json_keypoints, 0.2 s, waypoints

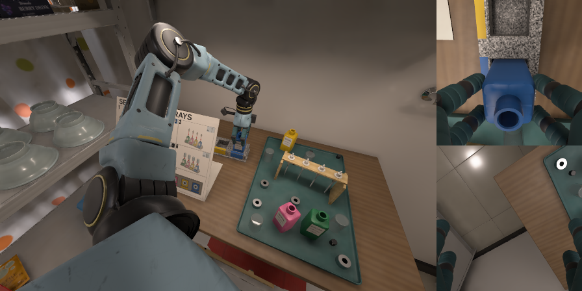R 537 -188 309, 0 0 -100, 0 100 0, 112, tips 19 -66 131, 19 66 131, -19 66 131, -19 -66 131. L 492 457 97, -1 -1 -100, 83 55 -1, 43, tips 19 29 131, 19 -30 131, -19 -29 131, -19 29 131. Base. Head 55 43. Camera 102 69 562, 42 60 -68, 82 -58 0
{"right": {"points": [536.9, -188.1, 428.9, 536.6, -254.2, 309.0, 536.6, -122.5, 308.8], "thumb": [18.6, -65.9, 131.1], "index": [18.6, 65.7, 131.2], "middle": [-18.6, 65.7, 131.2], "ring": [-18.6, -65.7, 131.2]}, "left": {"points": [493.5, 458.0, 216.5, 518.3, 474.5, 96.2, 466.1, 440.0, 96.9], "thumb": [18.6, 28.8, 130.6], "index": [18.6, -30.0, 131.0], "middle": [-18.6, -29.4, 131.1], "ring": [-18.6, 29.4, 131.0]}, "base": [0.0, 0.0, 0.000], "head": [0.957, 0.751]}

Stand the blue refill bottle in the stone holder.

{"right": {"points": [536.9, -188.4, 428.9, 536.5, -254.3, 308.9, 536.6, -122.6, 308.9]}, "left": {"points": [494.1, 458.0, 210.5, 512.7, 470.4, 90.2, 473.0, 444.1, 90.8], "thumb": [18.6, 18.6, 128.5], "index": [18.6, -13.4, 127.3], "middle": [-18.6, -13.6, 127.4], "ring": [-18.6, 13.6, 127.4]}, "base": [-0.1, 0.0, 0.000]}
